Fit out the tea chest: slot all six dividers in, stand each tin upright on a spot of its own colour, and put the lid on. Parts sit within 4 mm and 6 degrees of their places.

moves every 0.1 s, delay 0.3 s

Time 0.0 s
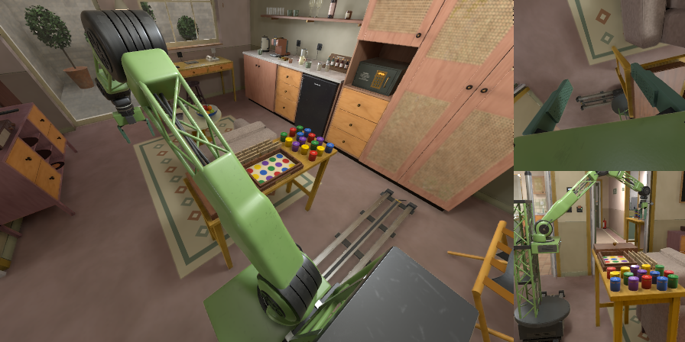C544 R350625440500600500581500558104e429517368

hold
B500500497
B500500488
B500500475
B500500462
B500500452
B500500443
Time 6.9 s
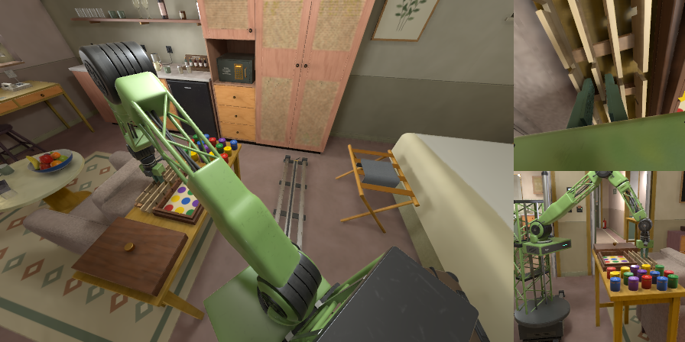C544 R362686416500600500597500476020e416531371

hold
hold
hold
hold
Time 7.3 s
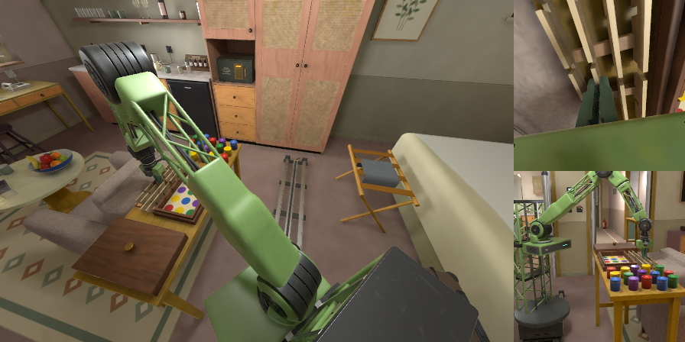C544 R362686416500600500597500476005e416531371

R500490500
R501478500
R507467498
R517466495
R532477490
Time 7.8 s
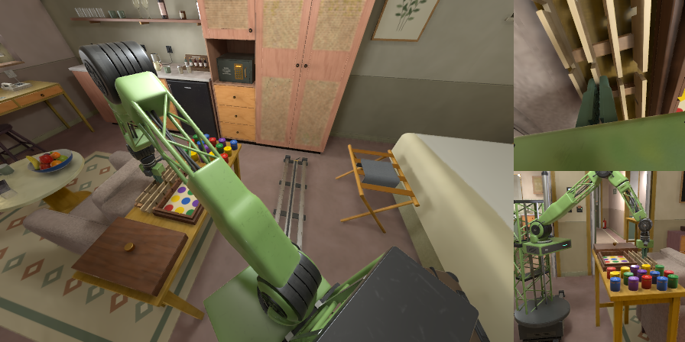C544 R362686416500600500597500476005e416530370

R544492485
R549500484
R550499484
R550500484
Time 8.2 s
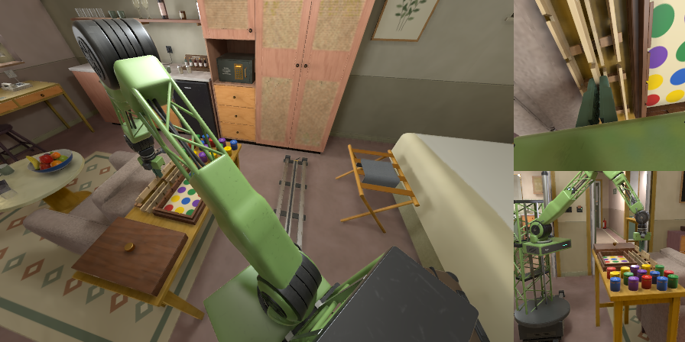C544 R369672413499600500597501476005e424519366

R548501485
R537504488500500499500
R524507492
R512507496
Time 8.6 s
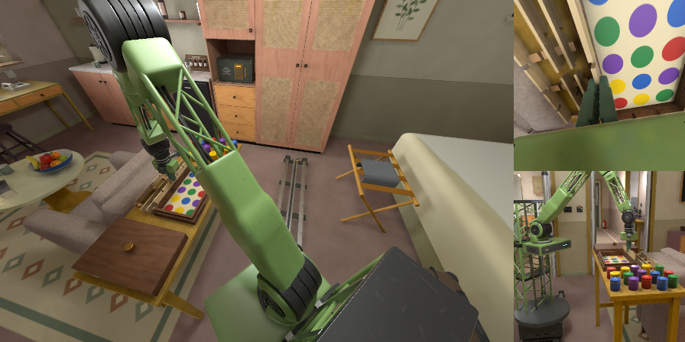C544 R391672406499600500597501476005e435510365

hold
hold
R499501500
hold
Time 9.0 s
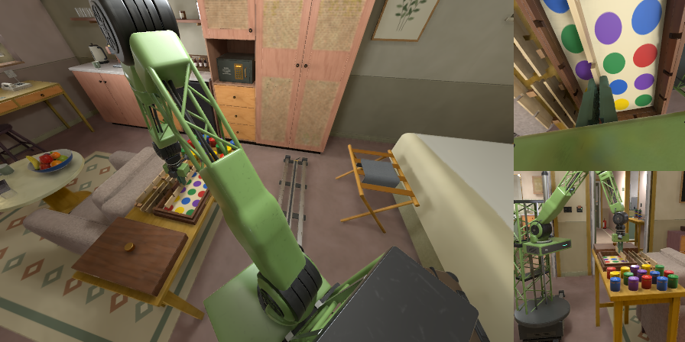C544 R402674402500600500597500476005e439508365

hold
hold
R499500499
R498500498
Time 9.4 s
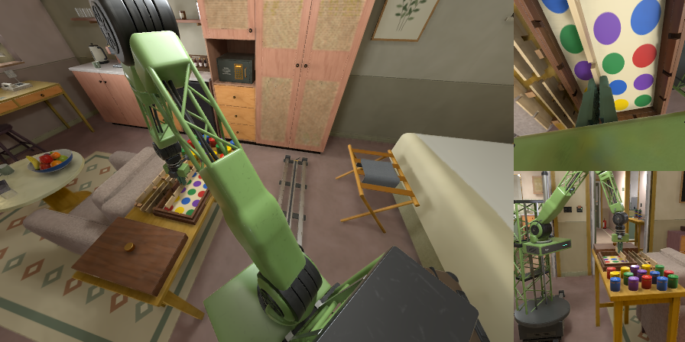C544 R402675402500600500597500476005e439508366

hold
R500500499
hold
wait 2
R500508500
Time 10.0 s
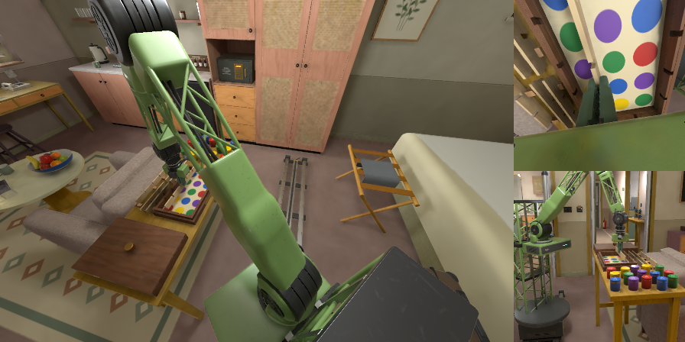C544 R402675402500600500597500476005e438508365

R500517500
R500518500
R500512500
R500509500
R500510500
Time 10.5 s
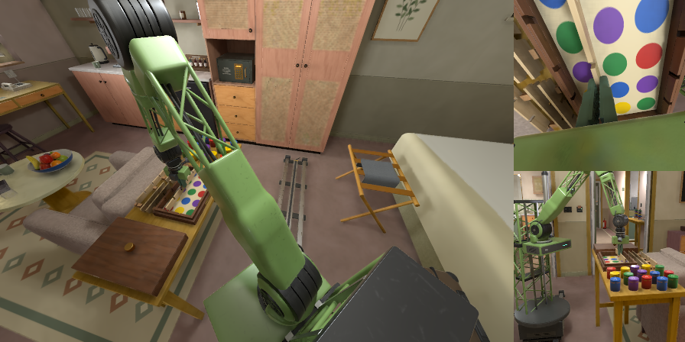C544 R402680402500600500597500476005e437510367

R500508500
R500505500
hold
hold
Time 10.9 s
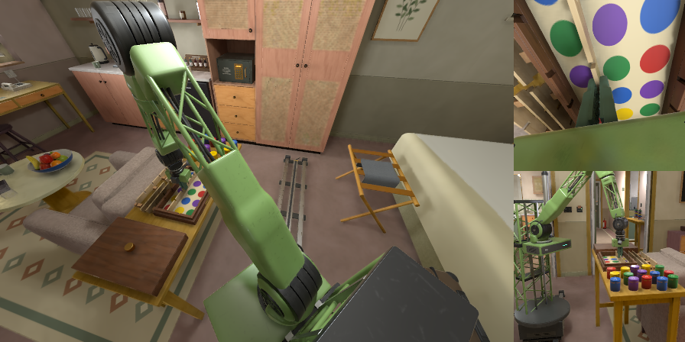C544 R402684402500600500597500476005e434514369

R500500500
hold
R500500500500500500514
hold
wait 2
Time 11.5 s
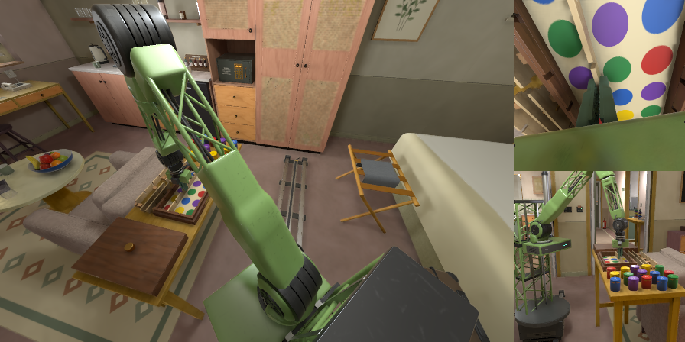C544 R402685402500600500597500476005e433515370

hold
hold
hold
hold
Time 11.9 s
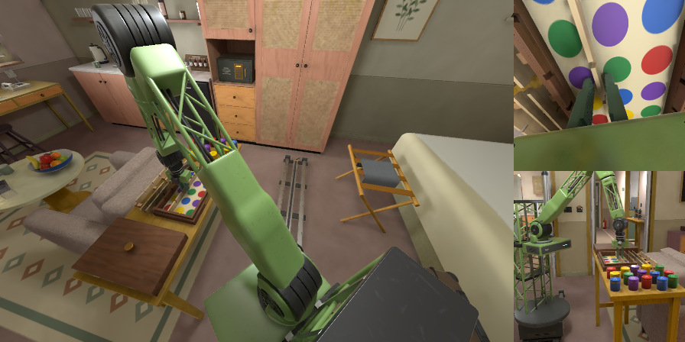C544 R402685402500600500597500476020e433515370

hold
hold
hold
hold
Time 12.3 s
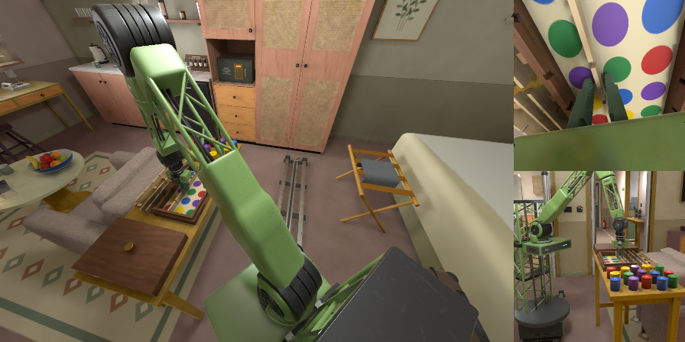C544 R402685402500600500597500476020e434515370

R500490500
R496480501
R482478506
R465485512
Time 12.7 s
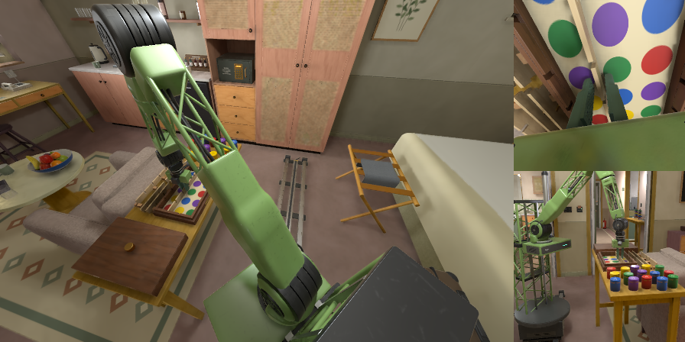C544 R402685402500600500597500476020e434515370

R454492516
R451496517
R450500518
R450500518
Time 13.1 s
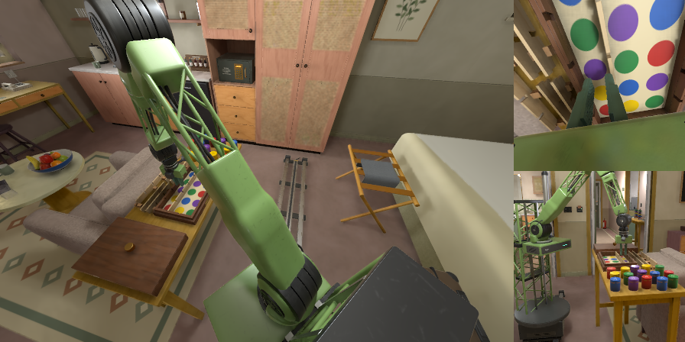C544 R396677404500600500597500476020e434512366

R450499517
R452500517
R462503513
R473505509
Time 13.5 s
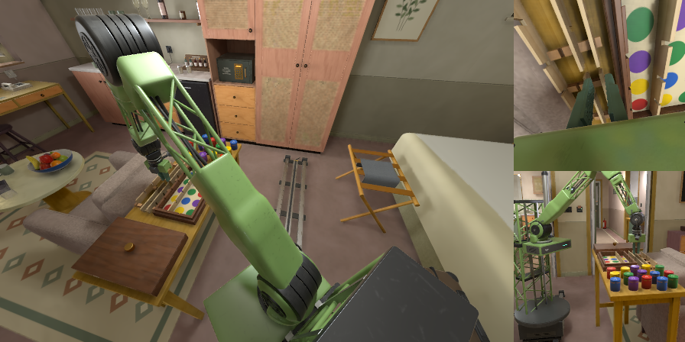C544 R375676411501600500597499476020e424520367

R487504505
R496503502
hold
hold
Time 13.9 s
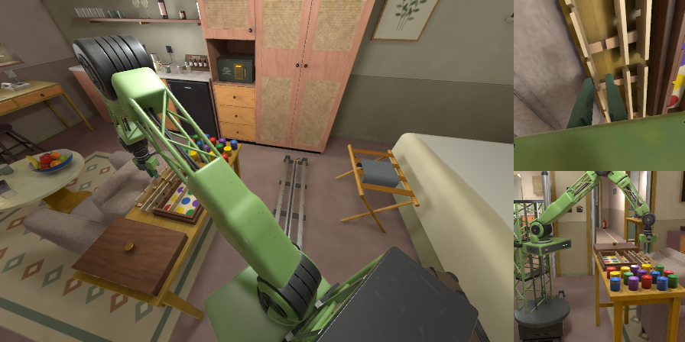C544 R356677418501600500597499476020e416528368

hold
R500510500
R499520499
R498522499
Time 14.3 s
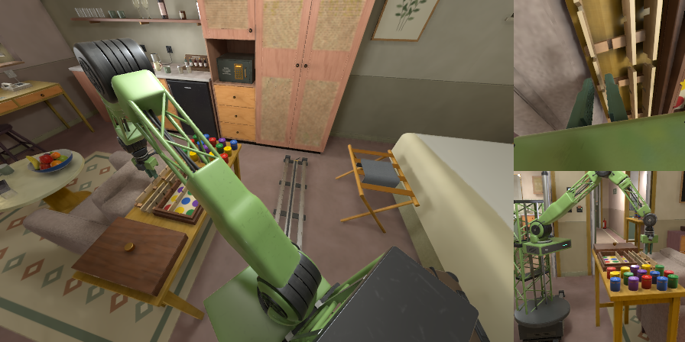C544 R355677418500600500597500476020e416529369

R499516499
R500509500
hold
hold
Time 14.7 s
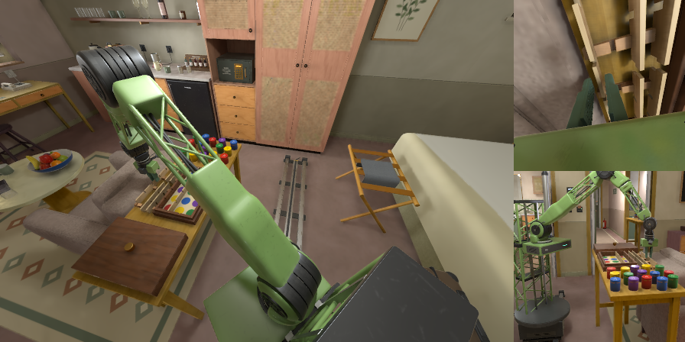C544 R354684418500600500597500476020e413533370

R500500500500500500480
hold
hold
hold
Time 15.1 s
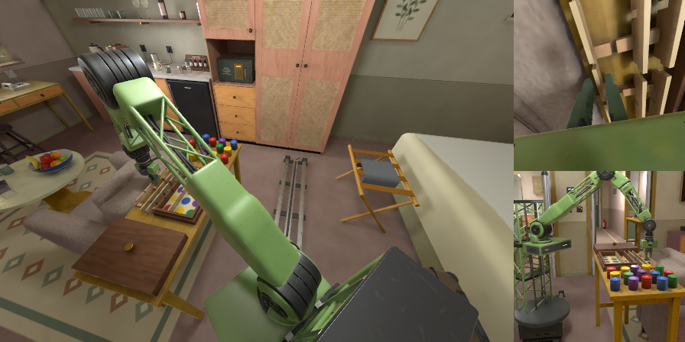C544 R354686418500600500597500476020e412534371

hold
hold
hold
hold
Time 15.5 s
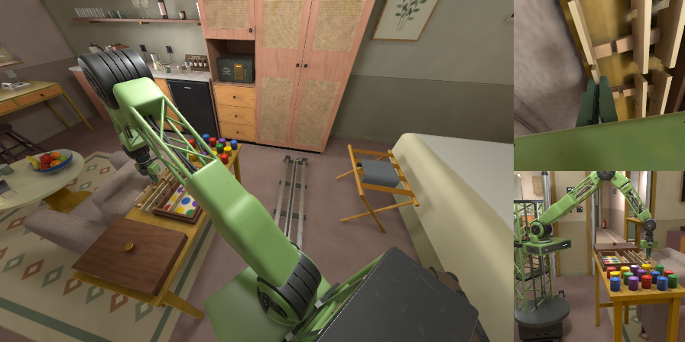C544 R354686418500600500597500476005e412534371

R500489500
R502478500
R508468498
R517467495
R532476490
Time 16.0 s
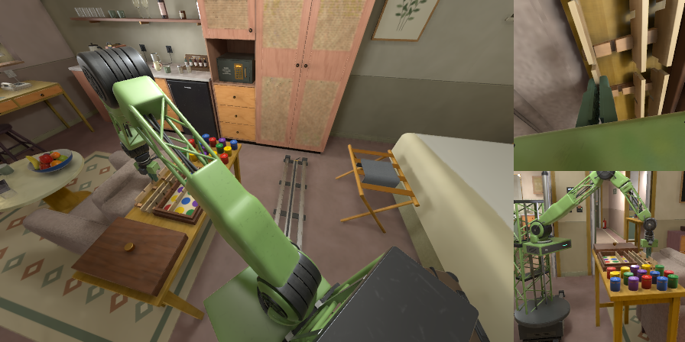C544 R355685418500600500597500476005e413533370

R544491487
R550500485
R550500484
R550499485
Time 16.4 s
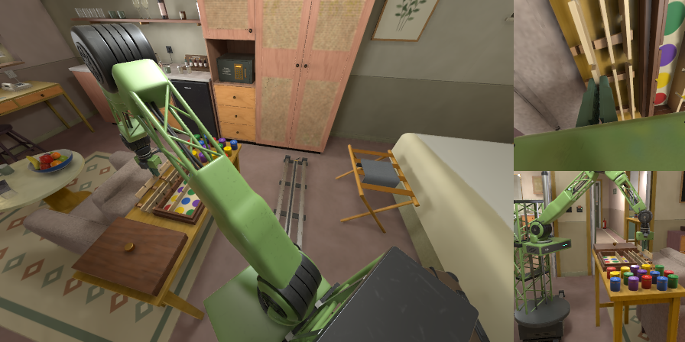C544 R365672415500600500597500476005e421522367

R550500485
R551500484
R551500485
R550500485
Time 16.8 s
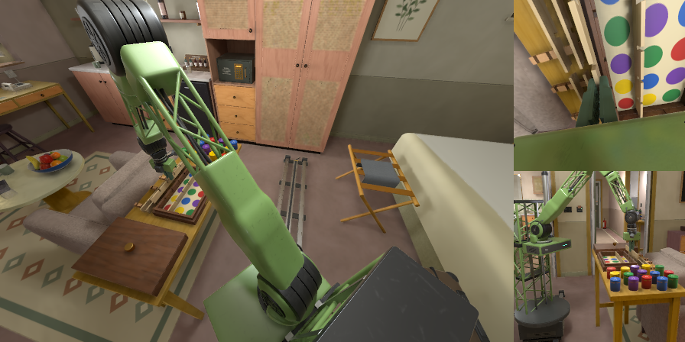C544 R386672408500600500597500476005e432513365

R547501486
R536504488500500500500
R524507492
R512506496
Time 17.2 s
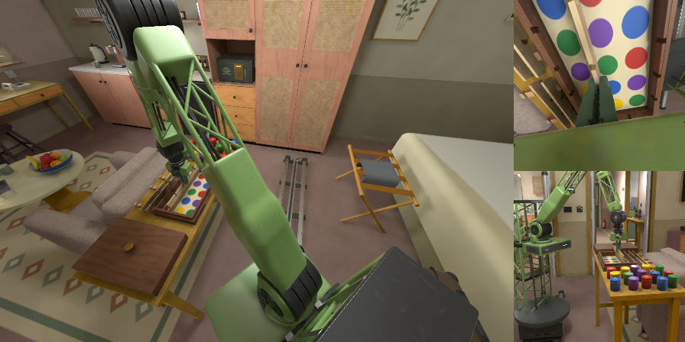C544 R406672402500600500597500476005e442506365

R504503499
hold
hold
hold
